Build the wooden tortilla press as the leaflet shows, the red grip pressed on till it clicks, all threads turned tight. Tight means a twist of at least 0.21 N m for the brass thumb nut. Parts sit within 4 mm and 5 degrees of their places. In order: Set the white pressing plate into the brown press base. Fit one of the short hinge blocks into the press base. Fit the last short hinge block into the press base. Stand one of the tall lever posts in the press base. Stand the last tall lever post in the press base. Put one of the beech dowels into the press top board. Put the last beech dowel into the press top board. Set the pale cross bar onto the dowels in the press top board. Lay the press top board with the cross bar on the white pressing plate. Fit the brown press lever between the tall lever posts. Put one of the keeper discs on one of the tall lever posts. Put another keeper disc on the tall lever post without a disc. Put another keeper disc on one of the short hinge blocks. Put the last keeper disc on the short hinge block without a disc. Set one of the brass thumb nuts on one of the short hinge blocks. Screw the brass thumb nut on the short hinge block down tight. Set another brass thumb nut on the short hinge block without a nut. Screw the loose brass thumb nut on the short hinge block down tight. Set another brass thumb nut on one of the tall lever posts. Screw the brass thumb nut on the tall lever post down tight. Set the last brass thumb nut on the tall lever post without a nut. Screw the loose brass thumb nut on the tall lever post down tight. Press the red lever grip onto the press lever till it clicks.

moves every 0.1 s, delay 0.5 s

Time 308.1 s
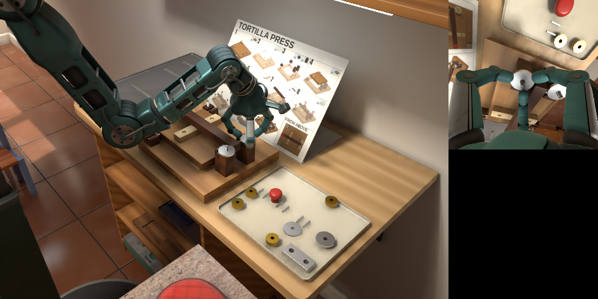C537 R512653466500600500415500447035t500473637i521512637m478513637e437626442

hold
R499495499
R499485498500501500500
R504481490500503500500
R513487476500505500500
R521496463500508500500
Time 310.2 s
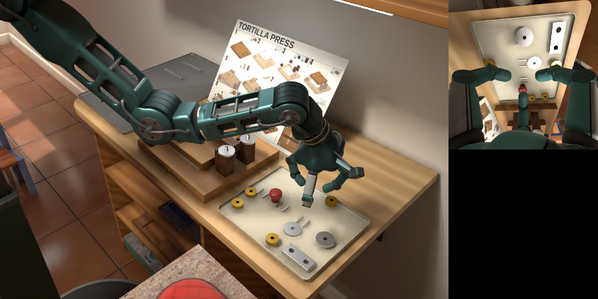C537 R546652412499600501401499488045t500469637i527515637m474515637e461608422

hold
hold
hold
hold
R497505499e509495507
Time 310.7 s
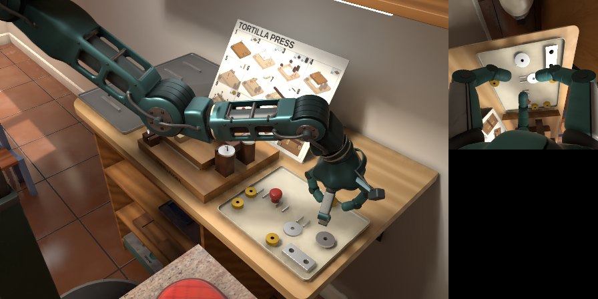C537 R552653402500600501400500497045t500469637i527515637m474515637e468599416

R497513499e509503507
R497522499e509510507
R498526500e509512507
R499524500e509511507
R498521500e509511507
R497519499e509511506
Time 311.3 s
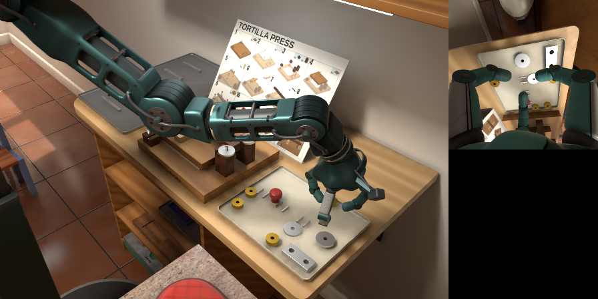C537 R552653402500600501400500497045t500469637i527515637m474515637e468600416

R497518499e508512506
R497511499e509509506
hold
hold
hold
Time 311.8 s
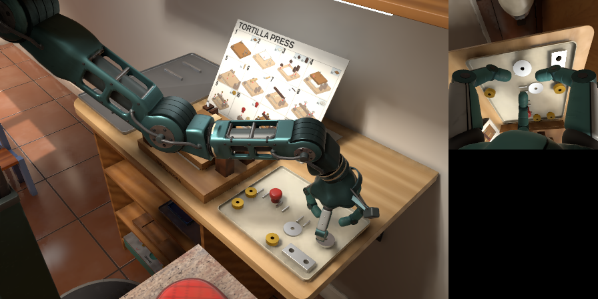C537 R552665402500600501400500497045t500469637i527515637m474515637e468610416

hold
hold
R499508500499500500500
R500515501
R499517501
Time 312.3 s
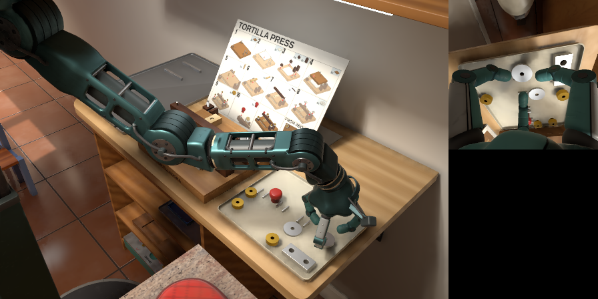C537 R552670402500600501400500497045t500469637i527515637m474515637e468617416

R498514500
R497509499
hold
hold
hold
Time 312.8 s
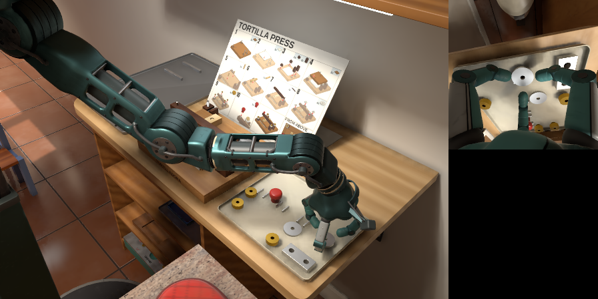C537 R553674402500600500400500497045t500469637i527515637m474515637e468616417

R497501500t500503500i496497500m505497500
R497502500
Rt500506500i496497500
Ri499500500m501500500
Rt500501499i497498498m503498498
Rt500503497i493496496m507496496
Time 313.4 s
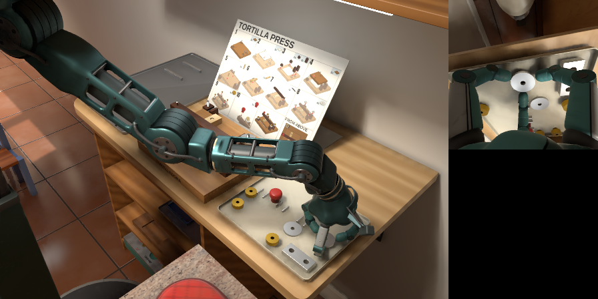C537 R553677402500600500400500497045t500469637i527515637m474515637e468616417

Rt500505496i490495494m510495494
R497498500i492495496
R497491500m508496496
R497483499
R498476499
R498471499
R499461499
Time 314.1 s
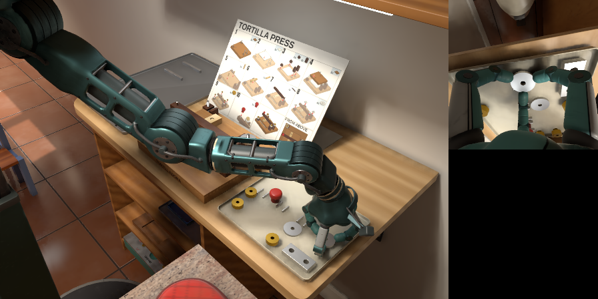C537 R553677402500600500400500497036t500473636i523513636m478513636e468616417

R498452500500499500500
R495448505501498500500
R490451513501496501500
R482465526500491501500
R475481538500487501500
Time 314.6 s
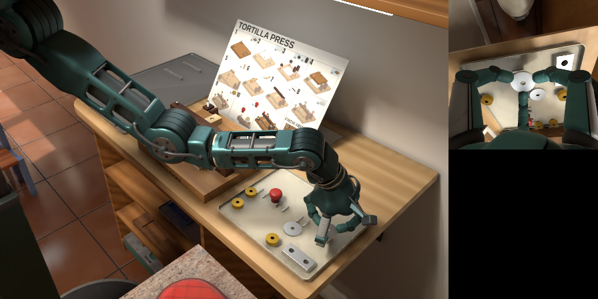C537 R553668402500600500400500497035t500473636i522513636m478512636e468616417

R470495545500485501500
R470499547501485501500
R469502547501484501500
R469502547501484501500
R469502548500484501500
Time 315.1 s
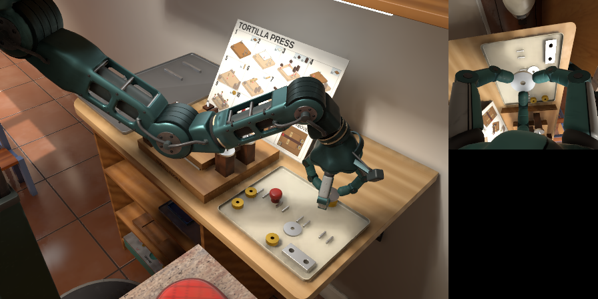C537 R550644408501600499400501490035t500473636i522513636m478512636e470614418

R469501548501484501500
R468502548501484501500
R469502547501484501500
R469501547500484501500
R469501547501484501500
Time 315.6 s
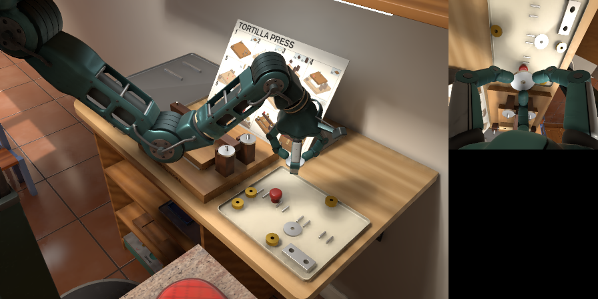C537 R535643432501600499407500464034t500474635i522513636m479512636e463625428

R469501547501484501500
R470501547501484501500
R470500547501484500500
R469500547501484500500
R469500546500484501500
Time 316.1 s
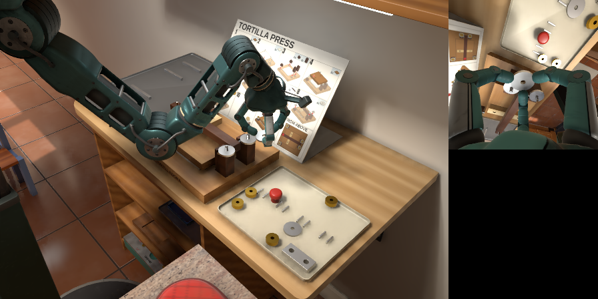C537 R520643457501600499421500439034t500474635i522513636m479512636e456632440

R469500546500484501500
R470500546501485500500
R470501546501485500500
R470500546501484500500
R470500546501484501500
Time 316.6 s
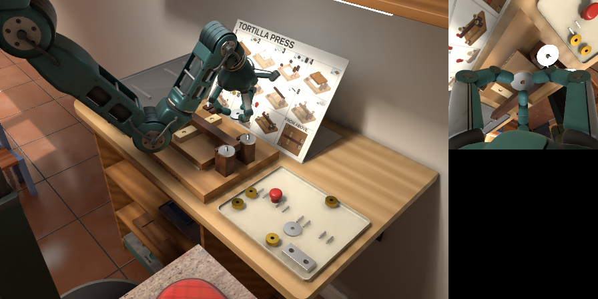C537 R504643482501600500441500419034t500474635i522513636m479512636e450635451

R470504545500485501500
R472510541500486500500
R481522527501490500500
R491532511
R497531500
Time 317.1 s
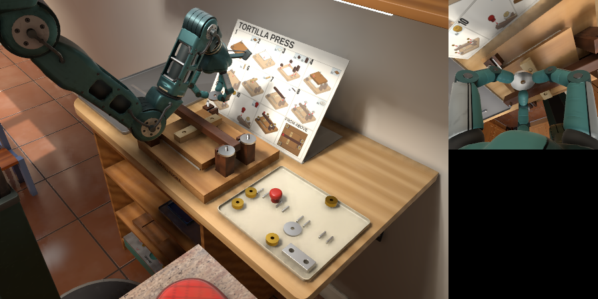C537 R489643506501600499467500406034t500474635i522513636m479512636e444635463

R499521498
R500512498
R499507499
hold
hold
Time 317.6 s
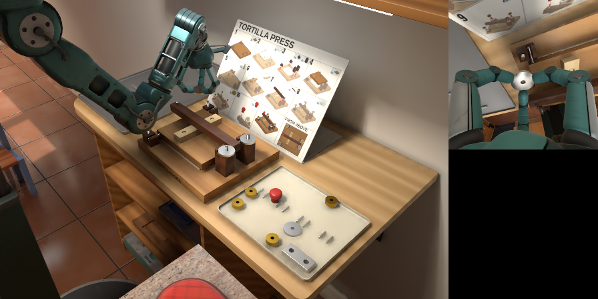C537 R478651524500600499486499401034t500474635i522513636m479512636e437636469

hold
Rt500504499i492496495
hold
hold
R499500498
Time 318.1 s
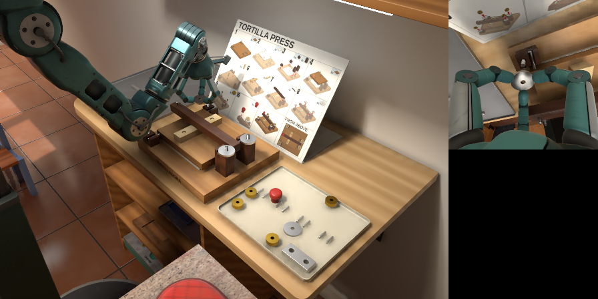C537 R478658524500600500486500401034t500474635i522513636m479512636e434639467

hold
hold
hold
R504500501497500500500
R509500503495500500500
R511499505494500500500
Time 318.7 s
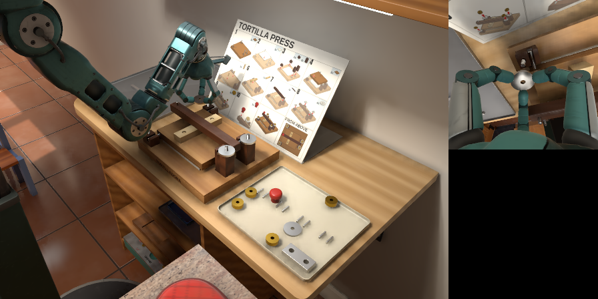C537 R478658524500600500486500401034t500474636i522513636m479512636e434639467

R510500504494500500500
R508501503496500499500
R505502502497500499500
R502504500
R500506500
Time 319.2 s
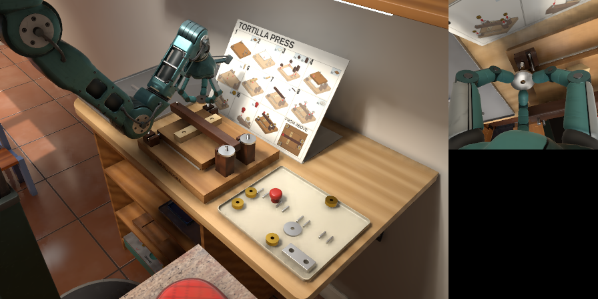C537 R481658524500600496486496401034t500474636i522513636m479512636e436637469

R499506499
hold
hold
R498496498
R496491497
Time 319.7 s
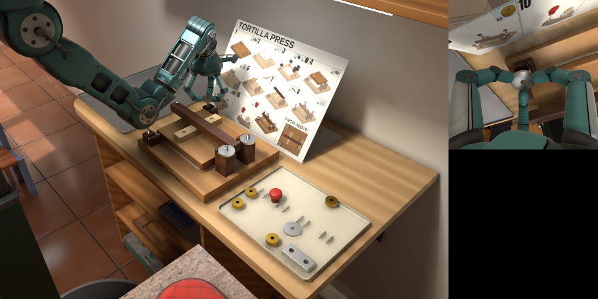C537 R485659526500599489486489402034t500474636i522513636m479512636e439633473

R492491495
R488495493
R486499491
R488500492
R492501495
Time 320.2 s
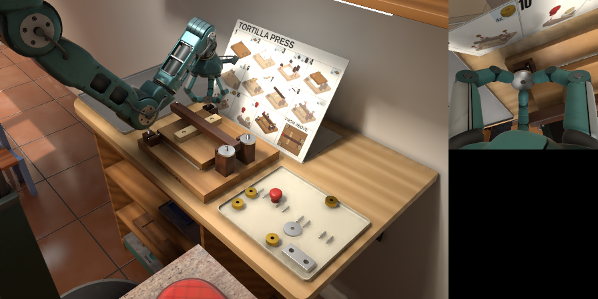C537 R485659526500599489486489402034t500474636i522513636m479512636e439634472

hold
hold
hold
hold
R504501502500500501500
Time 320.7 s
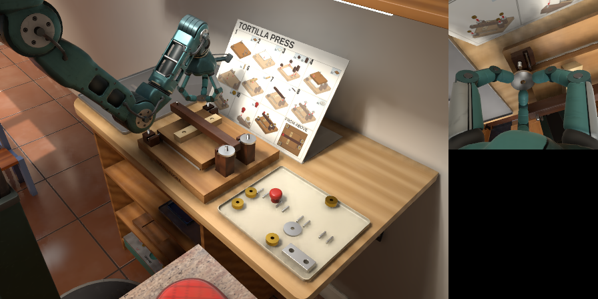C537 R480657523500599489486489402034t500474636i522513636m479512636e436636471

R510503506
R512504507500500501500
R510504506500500501500
R505506502
R501507500
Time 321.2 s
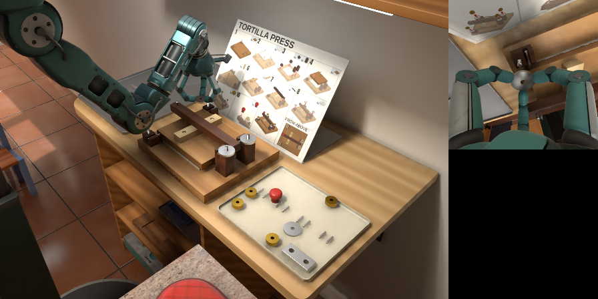C537 R479657523500599489486489402034t500474636i522513636m479512636e436636471

hold
R499502499
R499501499
hold
hold
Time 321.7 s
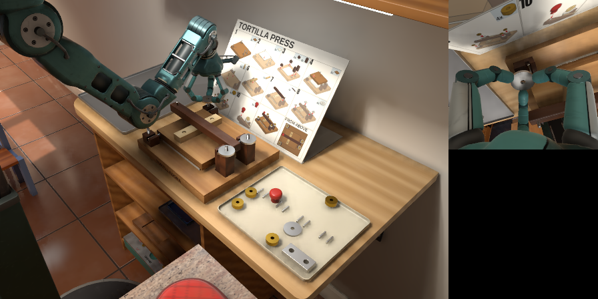C537 R484660526498599488486488402034t500474636i522513636m479512636e439633472

hold
R498506499
R498511499
R498510499
R499504498
hold
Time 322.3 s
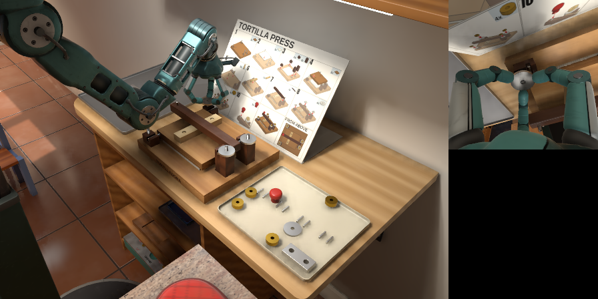C537 R484661526498599488486488402034t500474636i522513636m479512636e439634472

hold
Rt500503499i494497497m506497497
Rt500501500i498499499m502499499
Rt500499500i501500500m499500500
Rt500499500i501501500m499501500
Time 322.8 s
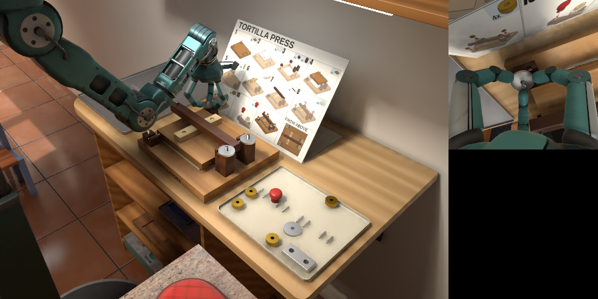C537 R484664526498599488486488402034t500474636i522513636m479512636e438635471

Rt500498500i502501500m498501500
Rt500497500i503502500m497502500
Rt500497500i503502500m496502500
hold
hold
hold
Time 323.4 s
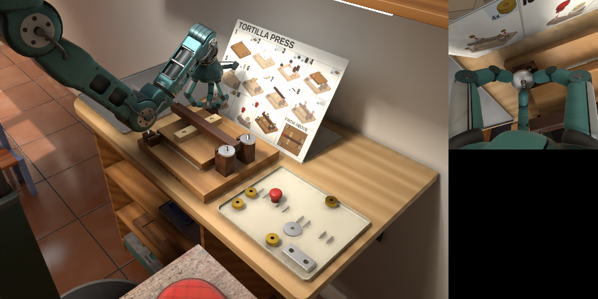C537 R484664526498599489486488402036t500473636i523513636m478513636e438635471

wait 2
R499498499
R499489499
R499478498
R504472493
R512472486
R524482474501501500500
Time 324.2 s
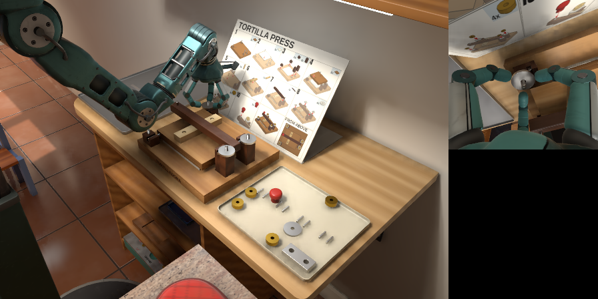C537 R484664526498599489486488402044t500470636i526515636m474515636e438635471

R534493464
R539500458501501500500
R540500457501501500500
R540500457501502500500
R539500458501502500500
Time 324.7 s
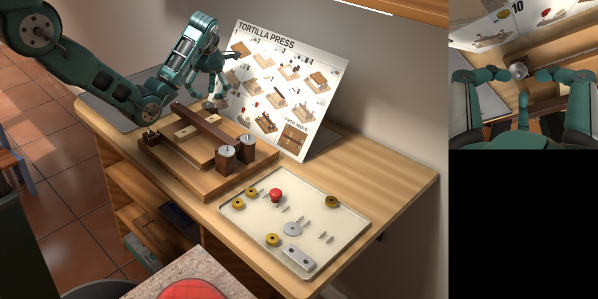C537 R487654524498599489486489402044t500470636i526515636m474515636e442631473

R539500458501502499500
R539500458502501499500
R539500458502501499500
R537500456501502499500
R531500453501502499500
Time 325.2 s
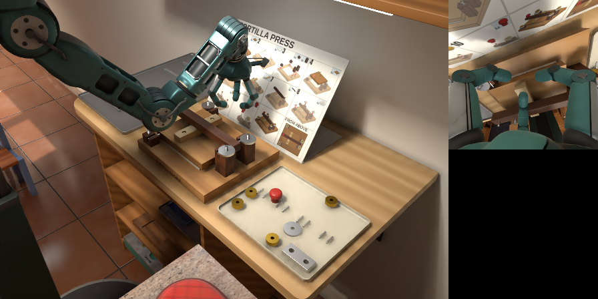C537 R506652504498600491484491402044t500470636i526515636m474515636e453629463

R523500449502502499500
R514500445
R506499443502501500500
R501500442501502500500
R500500441501502499500
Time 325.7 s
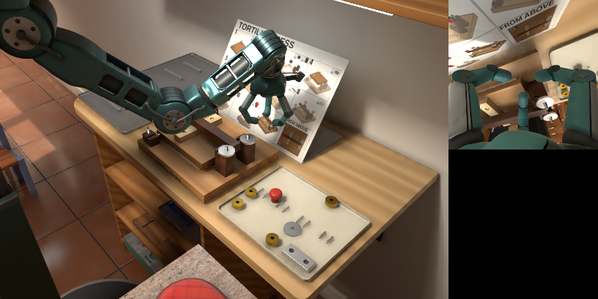C537 R527652482498600493481493402044t500470636i526515636m474515636e464622451

R500500441501502499500
R500500441502502500500
R500500442
R500503443501502500500
R500512447
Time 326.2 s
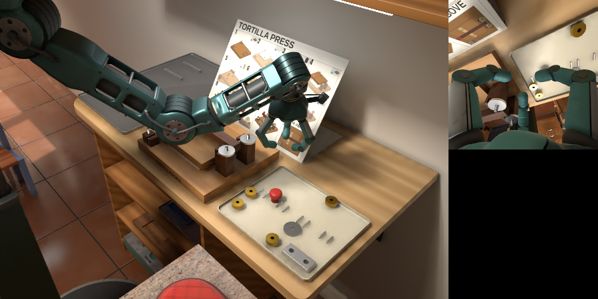C537 R535652454499600496478496402044t500470636i526515636m474515636e468620436

R499525455501501500500
R499535472
R498540488
R498534498
R498522500
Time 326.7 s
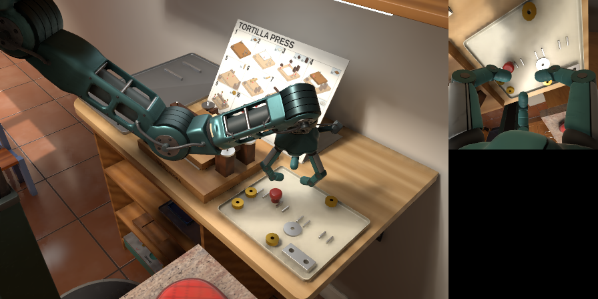C537 R536652425500600499475499403044t500470636i526515636m474515636e468617419

R498511500
R497506500
R498503500
hold
hold
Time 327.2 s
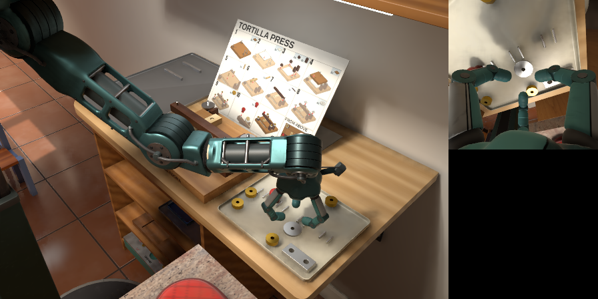C537 R536668412499600500475500403044t500470636i526515636m474515636e467617413

hold
hold
hold
hold
hold
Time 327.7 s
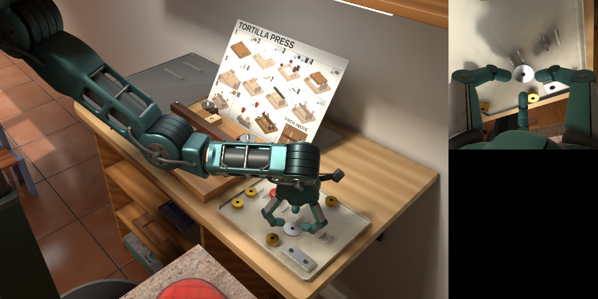C537 R536672412499600500475499403044t500470636i526515636m474515636e466617413

R497500500
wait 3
R498508499501501499500
R498516499
R497518499
R497514500
R497508500
